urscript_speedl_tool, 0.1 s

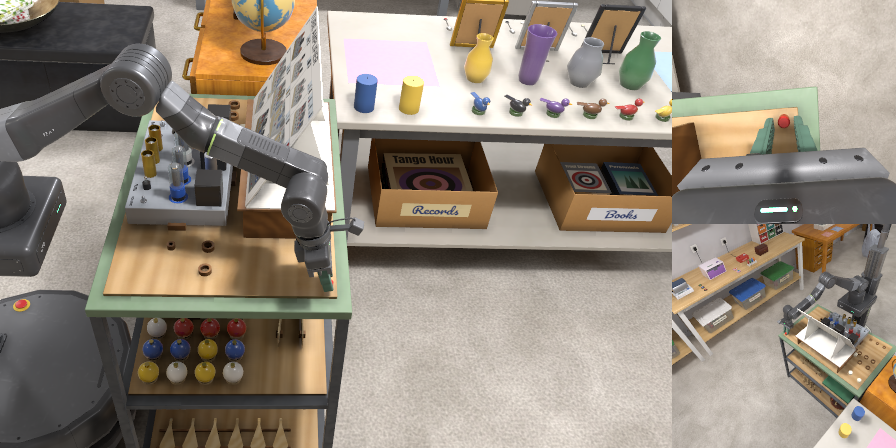R 55 1031 941, 25 97 1, 4 0 -100, 28. Base. Camera 1068, 5 68 73, 100 -7 0

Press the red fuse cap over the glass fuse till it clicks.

speedl(in_tool([-0.004, 0.006, 0.012, 0.00, 0.00, 0.00]), a=5)
rq_move(190)
set_base([0.000, 0.000, 0.00])
